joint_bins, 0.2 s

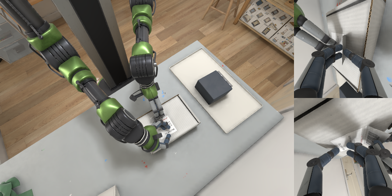R joints -7 11 81 16 -48 -142, 610 -41 875, 8 65 -75, -93 32 17, 17, tips 0 -18 145, 12 17 146, -12 16 147. L joints -34 2 96 -5 -90 21, 530 -23 882, 74 -15 -66, -64 17 -75, 0, tips 0 9 145, 12 -9 147, -12 -8 146. Torso joints 703. Base. Camera 667 -135 1497, -34 18 -92, 58 81 -6

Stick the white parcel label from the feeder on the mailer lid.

128 128 128 128 128 128 35 128 128 128 128 128 130 128 128 128 128 129 128 128 127 128 42 128 136 128 128 123 128 128 123 128 128 128 128 128
